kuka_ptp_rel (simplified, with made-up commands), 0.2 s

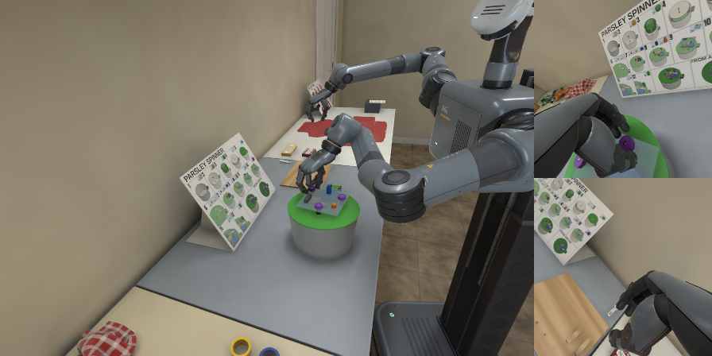R joints 100 128 -107 118 95 -46 10, 471 -523 255, 0 1 -100, 100 -1 0, 31, tips 17 23 123, 26 70 125, 6 70 125, -13 40 66. L joints 69 32 -72 113 40 -107 112, 525 -27 172, 0 -2 -100, -91 -42 0, 30, tips 17 -23 124, 26 -70 125, 6 -70 125, -13 -40 66. Torso joints 693. Base. Camera 565 820 662, 11 -88 -47, -99 -8 -7

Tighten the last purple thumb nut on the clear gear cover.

R: PTP_REL {A1 0.01, A2 -0.10, A3 -0.03, A4 -0.12, A5 0.08, A6 0.02, A7 -0.05}
R: GRIP(30.1)
L: PTP_REL {A1 0.04, A2 -0.11, A3 -0.02, A4 -0.11, A5 0.01, A6 -0.02, A7 0.00}
L: GRIP(22.8)
L: SET_thumb({thumb_x 0.1, thumb_y -5.2, thumb_z 0.8})
L: SET_index({index_x 0.3, index_y 3.5, index_z 0.0})
L: SET_middle({middle_x 0.0, middle_y 4.1, middle_z 0.0})
